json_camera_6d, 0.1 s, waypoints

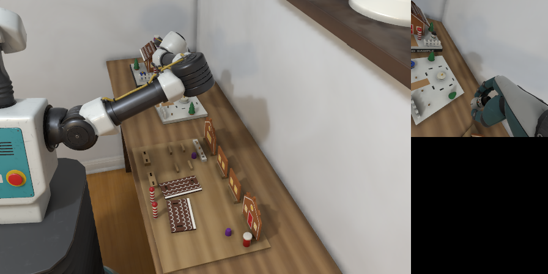R -50 -204 1518, -2 80 60, 69 -42 59, 25, tips 15 26 124, 24 66 125, 6 66 125, -10 42 56, -22 42 51. Base. Camera 955, 3 -80 -60
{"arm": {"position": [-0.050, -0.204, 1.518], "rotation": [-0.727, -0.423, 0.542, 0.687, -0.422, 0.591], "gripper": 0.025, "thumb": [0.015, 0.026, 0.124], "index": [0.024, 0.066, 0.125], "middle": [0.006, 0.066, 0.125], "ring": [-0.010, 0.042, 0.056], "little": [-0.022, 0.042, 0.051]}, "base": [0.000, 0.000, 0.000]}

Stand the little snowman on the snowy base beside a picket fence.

{"arm": {"position": [-0.050, -0.205, 1.519], "rotation": [-0.727, -0.423, 0.542, 0.687, -0.423, 0.591], "gripper": 0.010, "thumb": [0.016, 0.040, 0.120], "index": [0.023, 0.059, 0.123], "middle": [0.006, 0.059, 0.123], "ring": [-0.010, 0.041, 0.057], "little": [-0.021, 0.040, 0.052]}, "base": [-0.003, -0.005, 0.016]}
